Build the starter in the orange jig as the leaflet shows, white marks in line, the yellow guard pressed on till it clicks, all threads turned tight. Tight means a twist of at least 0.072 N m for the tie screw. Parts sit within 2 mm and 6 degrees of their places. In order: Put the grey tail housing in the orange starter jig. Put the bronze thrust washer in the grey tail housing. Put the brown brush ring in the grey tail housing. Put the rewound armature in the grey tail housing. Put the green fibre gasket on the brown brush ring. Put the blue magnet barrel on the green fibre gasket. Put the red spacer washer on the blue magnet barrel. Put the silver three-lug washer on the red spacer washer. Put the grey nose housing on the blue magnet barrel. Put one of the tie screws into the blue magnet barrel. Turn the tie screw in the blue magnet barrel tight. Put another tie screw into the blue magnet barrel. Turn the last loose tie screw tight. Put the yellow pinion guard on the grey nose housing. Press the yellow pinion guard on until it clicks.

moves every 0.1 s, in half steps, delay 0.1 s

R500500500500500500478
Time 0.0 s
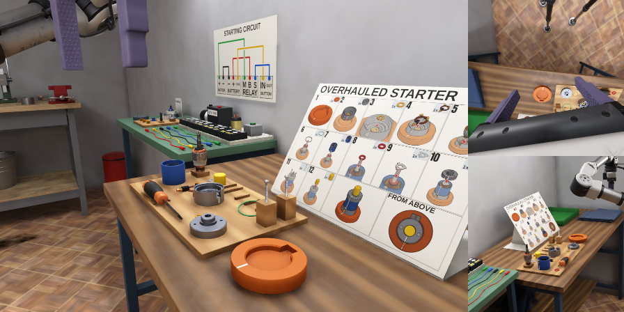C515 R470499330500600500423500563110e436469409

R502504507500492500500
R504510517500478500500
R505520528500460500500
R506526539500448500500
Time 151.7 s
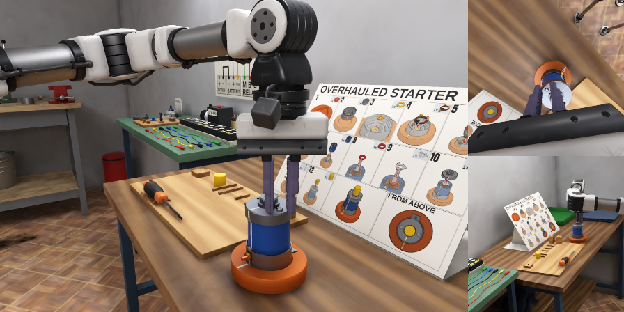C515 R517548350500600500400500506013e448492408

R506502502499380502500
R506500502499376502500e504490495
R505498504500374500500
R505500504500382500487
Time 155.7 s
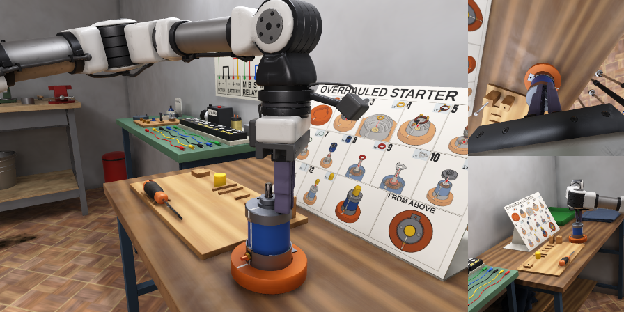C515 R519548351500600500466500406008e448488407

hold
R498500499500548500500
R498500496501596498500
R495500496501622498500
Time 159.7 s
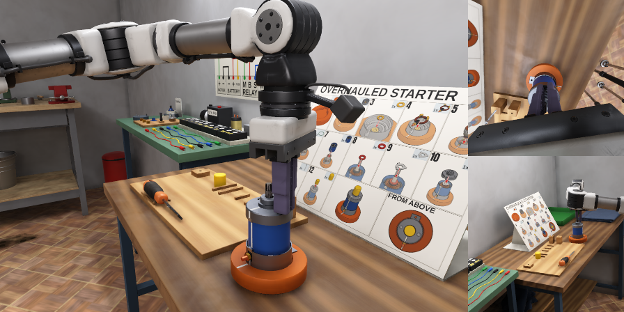C515 R518548351500600500431500428008e448490408

R491500498500626500500
R493500499501618498510
R494500500503580500505
R497500500502530501500
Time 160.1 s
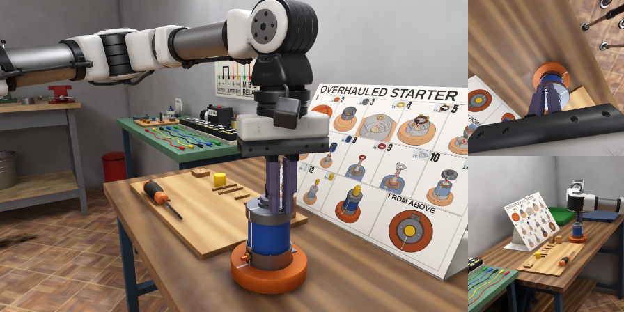C515 R517548350501600500400501506010e447492408

R503498500499462502500
R506500500499408502500
R507500501500380500500
R506500502500376500500e504492495
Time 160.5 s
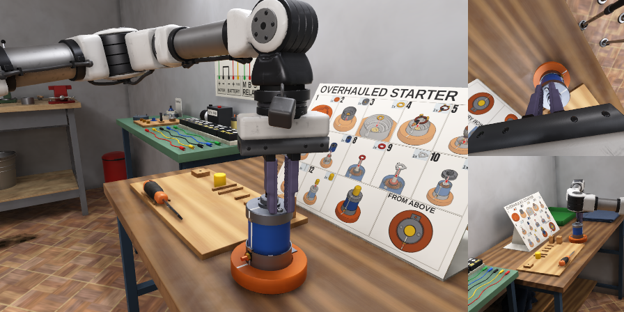C515 R518548350500600500405500469013e448490408

R506498505499376502500
R503500505499382502487
R502500504500420500500
R500500503500470500500
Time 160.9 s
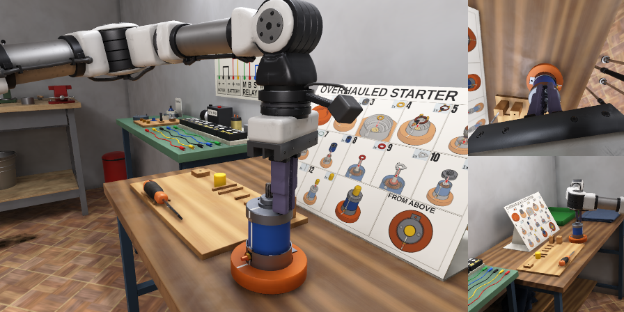C515 R519548351500600500458500409008e448488407

R498500499500538500500
R498500496501590498500
R497500495501620498500
R495500496500624500500
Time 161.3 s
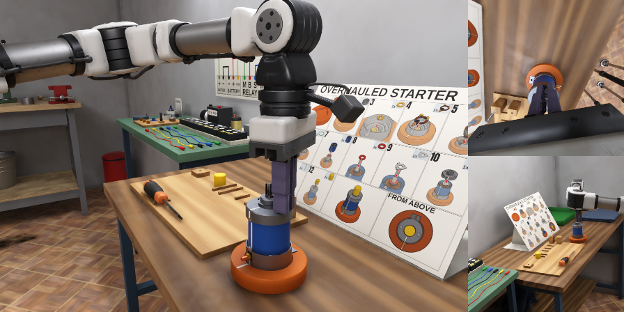C515 R518548351500600500431501428008e448490408

R494500498500626500500
R493500499500618500510
R494500500501580498505
R497500500500530500500
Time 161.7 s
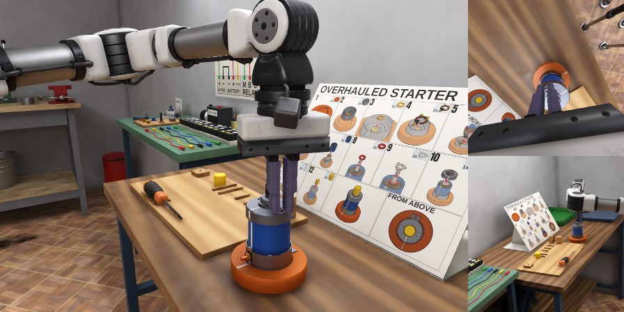C515 R517548350500600500400500502008e448492408

R503500500500462500500
R506500500499408502500
R507500501499380502500
R506500502499376502500
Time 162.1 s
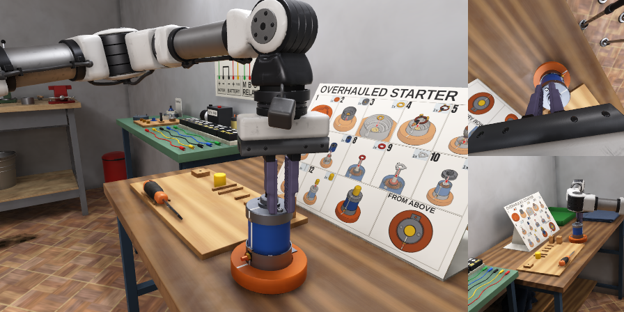C515 R518548350500600500405500469013e448491408

R505500504500376500500e498488499
R503500505500382500487
R502500504500420500500
R502500504500462500500
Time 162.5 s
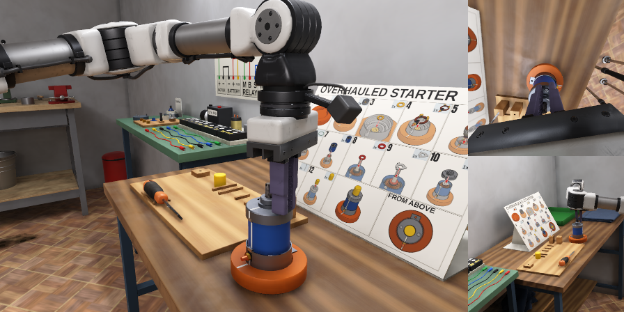C515 R519548351500600500458500409013e448488407

R500500500500490500500
R500500500
hold
hold
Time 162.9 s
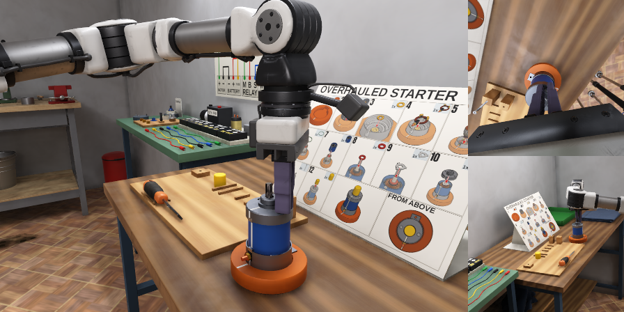C515 R519548351500600500466500406008e448488407

hold
hold
R498500499500548500500
R498500496500596500500
R497500495500622500500
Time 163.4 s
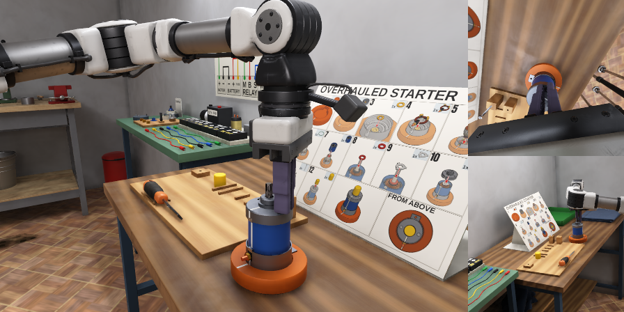C515 R518548351500600500439500421008e448489407

R494500495501624498500
R493500496501626498500
R493500499500618500510
R502500501500460500505
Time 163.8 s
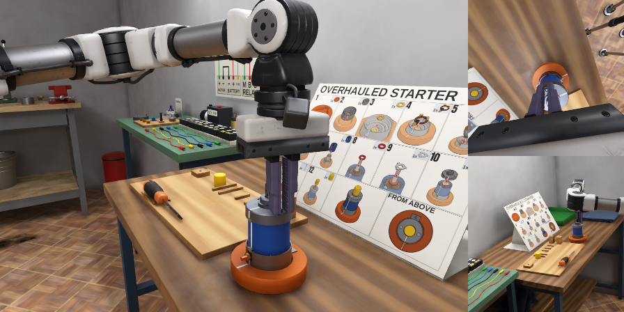C515 R517548350500600500400500493008e448492408

R506500502
R504500501500426500500
hold
hold
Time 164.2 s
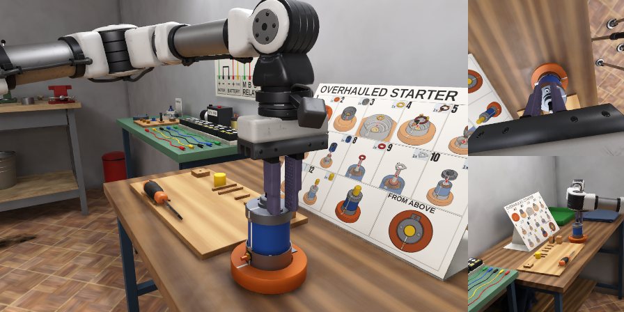C515 R518548351501600500410501456013e448490408

hold
hold
R500494500
R500488500500494500487
R500490503499466502500
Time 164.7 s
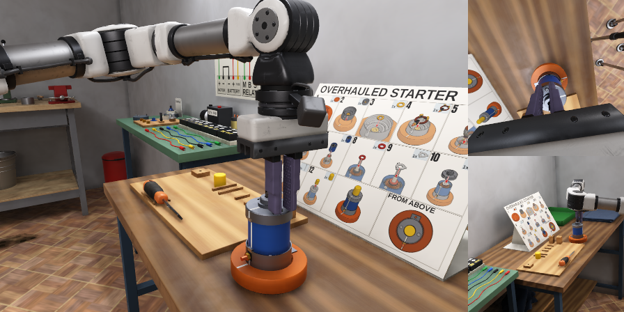C515 R518547351501600500410501456000e448490408

R500496503499436502500
R502500504499418502500
R500500503499420502500
R502500501499446502500
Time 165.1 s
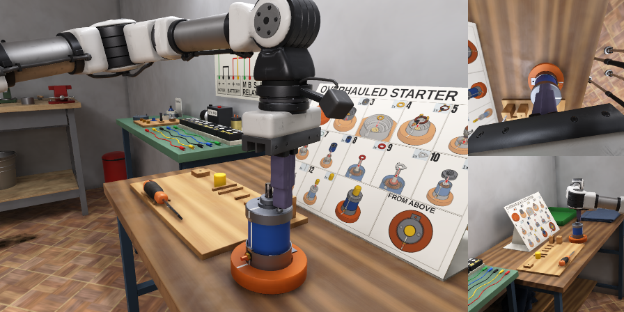C515 R518546351500600500442500419000e447487408

R500502500500478500500
R500504500
R500508500
R500512500
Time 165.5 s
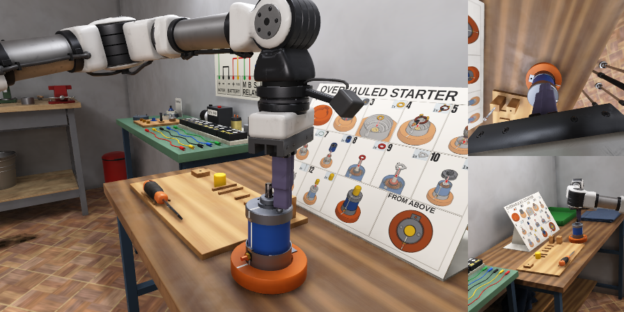C515 R518547351500600500450500413000e447487407

R500516500
R500520500
R500526500
R500528500
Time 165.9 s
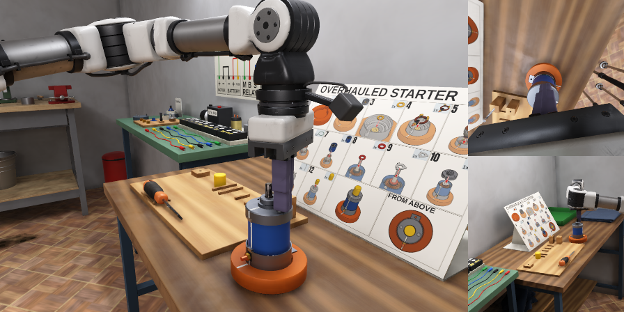C515 R518547351501600500450500413000e447488407

hold
hold
hold
hold
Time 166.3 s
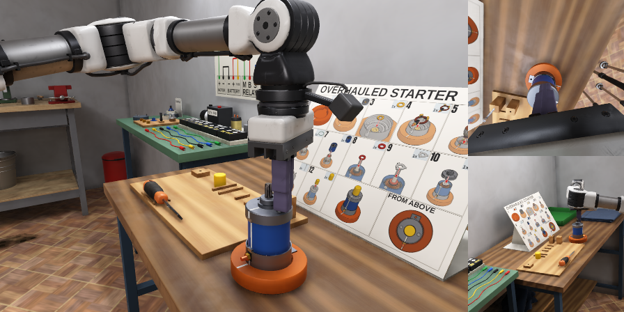C515 R518547351500600500450500413000e447488407

hold
hold
R500530500
R499534502
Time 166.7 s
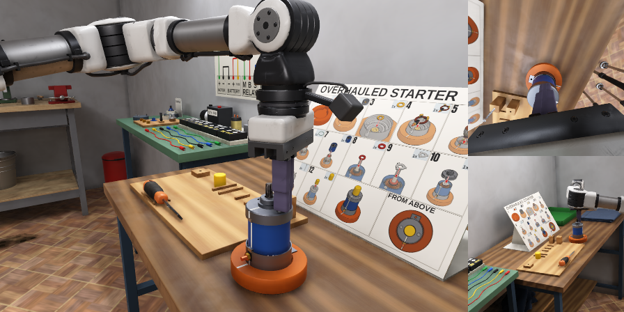C515 R518547351501600500450500413000e447488407

hold
hold
hold
hold
